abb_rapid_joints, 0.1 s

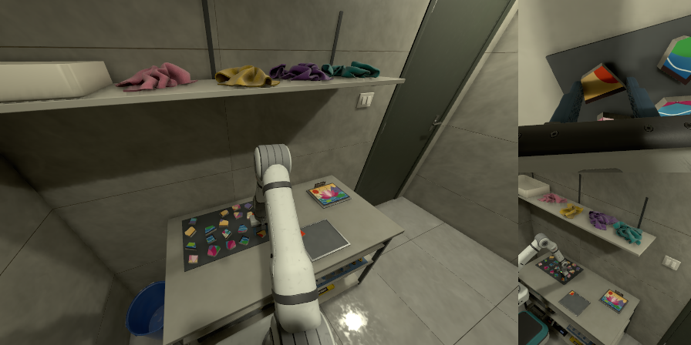R joints 14 49 107 1 23 -4, 555 -127 27, 0 0 -100, 19 98 0, 53. Torso joints 484. Base. Camera 5 115 824, 76 -32 -56, -39 -92 0
MoveAbsJ [14.5,49.5,107.1,0.5,23.2,-4.1], vmax, fine, tool0;
g_MoveTo 53.4;
Set_torso [484.0];
Set_base [0.0,0.0,0.0];

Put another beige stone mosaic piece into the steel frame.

MoveAbsJ [14.5,49.5,107.1,0.5,23.2,-4.0], vmax, fine, tool0;
g_MoveTo 46.8;
Set_base [0.1,0.0,0.0];
